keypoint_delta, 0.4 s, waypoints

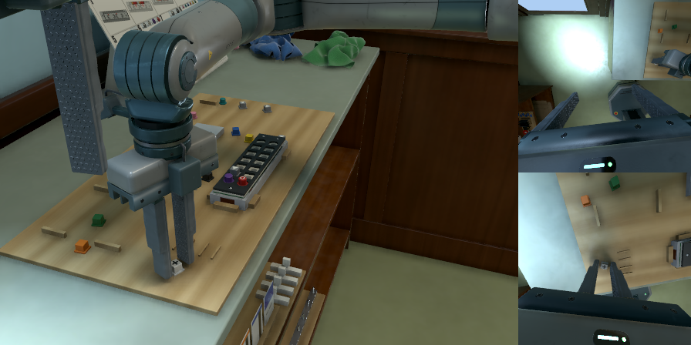R -105 433 524, 0 100 1, 65 -1 76, 27. L -134 176 258, 0 100 0, 19 0 98, 128. Base. Camera 459, 1 50 87, 100 -1 0

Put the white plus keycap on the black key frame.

R500500500513500515487500484 L500500501500500500500500500 B500500501
